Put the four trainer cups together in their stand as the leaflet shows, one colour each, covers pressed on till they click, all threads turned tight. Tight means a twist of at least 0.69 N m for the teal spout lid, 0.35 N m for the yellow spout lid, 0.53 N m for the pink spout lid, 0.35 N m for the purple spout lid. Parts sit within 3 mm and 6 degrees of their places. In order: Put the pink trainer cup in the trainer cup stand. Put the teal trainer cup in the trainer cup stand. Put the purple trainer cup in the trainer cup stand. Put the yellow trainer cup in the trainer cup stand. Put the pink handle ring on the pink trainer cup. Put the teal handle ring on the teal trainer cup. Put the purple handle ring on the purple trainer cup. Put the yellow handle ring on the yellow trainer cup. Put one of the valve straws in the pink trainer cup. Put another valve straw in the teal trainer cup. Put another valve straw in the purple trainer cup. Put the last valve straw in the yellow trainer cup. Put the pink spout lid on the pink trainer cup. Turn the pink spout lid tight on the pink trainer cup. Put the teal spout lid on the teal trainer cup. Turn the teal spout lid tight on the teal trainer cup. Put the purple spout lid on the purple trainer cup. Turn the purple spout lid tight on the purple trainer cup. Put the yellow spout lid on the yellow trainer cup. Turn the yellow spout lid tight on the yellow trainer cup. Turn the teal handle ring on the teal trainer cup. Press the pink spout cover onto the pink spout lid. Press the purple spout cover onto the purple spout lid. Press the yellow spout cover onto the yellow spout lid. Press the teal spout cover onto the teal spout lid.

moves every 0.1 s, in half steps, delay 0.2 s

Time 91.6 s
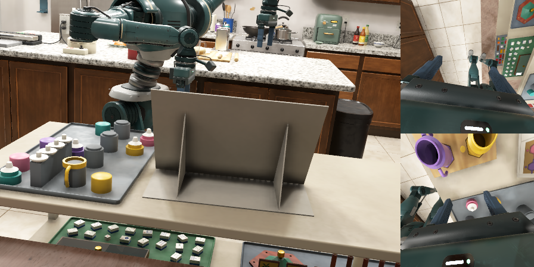C517 R494588600500600500476500403074e419529591 L575548739501600500452500412110e546484808

R456500442500536500500
R456500442500536500500
R456500442500536500500
R456502442499534501500
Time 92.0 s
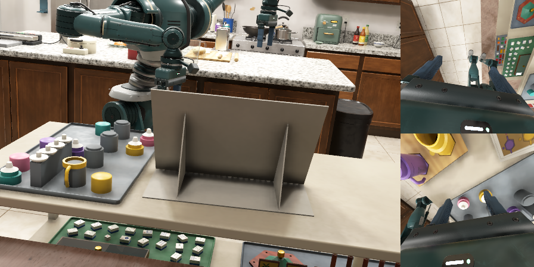C517 R484588587500600501450501413074e409527596 L575548739501600500452500412110e546484808

R456502442499534501500
R457500440499536499500
R456500442499536499500e479502510
R455500443499536501500e483504509
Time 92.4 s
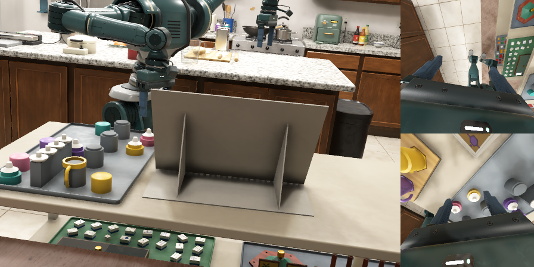C517 R474588574500600500429500430074e403526599 L575548739501600500452500412110e546484808

R456500442499534501500e489502506
R456500442500534500500
R456500442500536500500
R456500442500536500500
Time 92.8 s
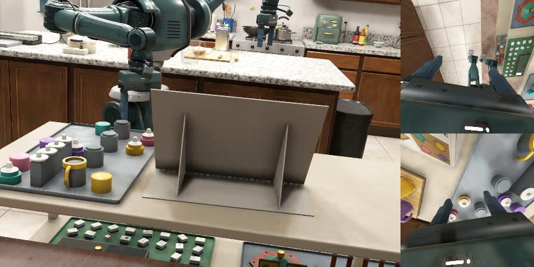C517 R464588561500600500412500452074e401526601 L575548739501600500452500412110e546484808

R456500442499534501500
R456500442499534501500
R455500440500536500500
R453500436500536500503
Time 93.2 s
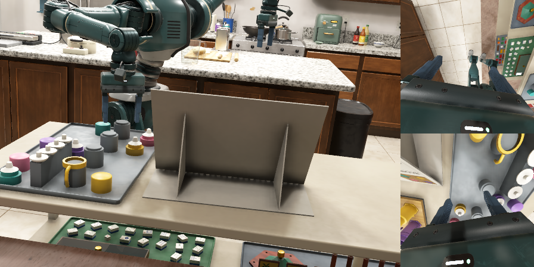C517 R454588548500600500403500478074e401526600 L575548739501600500452500412110e546484808

R447500428499532501500
R440502421499530501500
R438508420497524500500
R443516424497516500500
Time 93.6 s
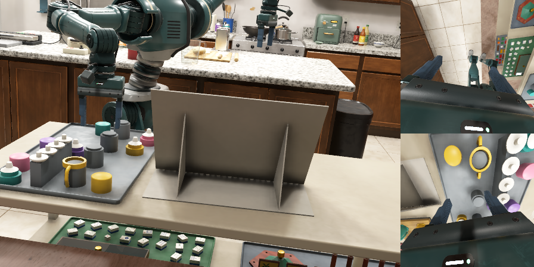C517 R443588532500600501400500503077e406527597 L575548739501600500452500412110e546484808

R459528445499508501500
R478538468
R491532486
R497518494
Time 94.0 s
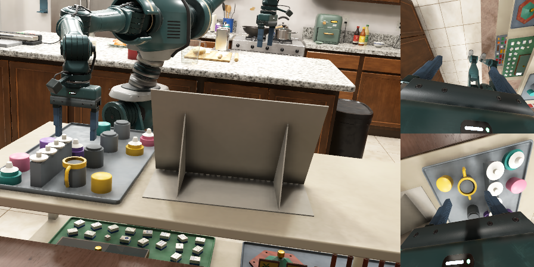C517 R433594520500600501401500512077e416530593 L575548739501600500452500412110e546484808

R499508499
hold
hold
hold
